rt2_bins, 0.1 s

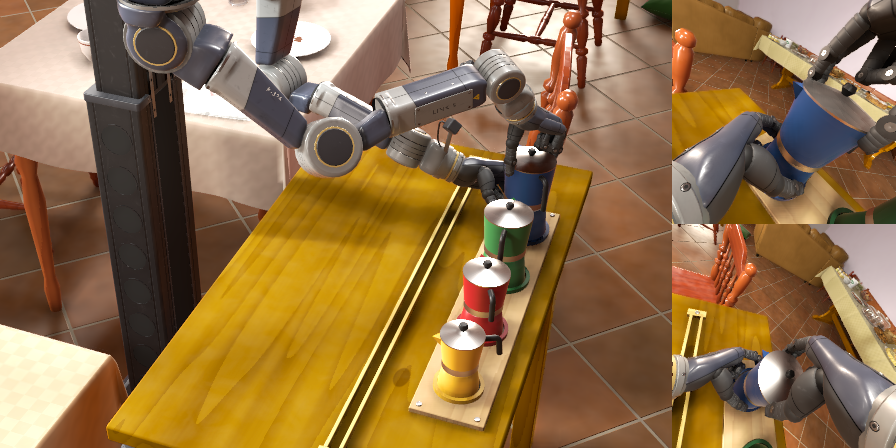R 587 137 162, 0 -1 -100, 55 83 -1, 81, tips 14 2 124, 24 98 125, 6 98 126, -10 43 56, -22 41 51. L 581 148 51, 75 -46 -48, -53 -85 0, 72, tips 15 0 124, 24 -87 126, 6 -87 125, -10 -40 64, -21 -39 58. Base. Camera 827 -1453 1159, -29 76 -59, 93 36 0

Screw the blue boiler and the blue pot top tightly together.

0 128 128 128 128 128 91 79 128 128 128 128 128 128 128 128 128 128 128 128 128 128 128 128 128 128 128 128 128 105 128 127 127 129 129 128 129 129 128 128 128 127 128 128 128 128 128 128
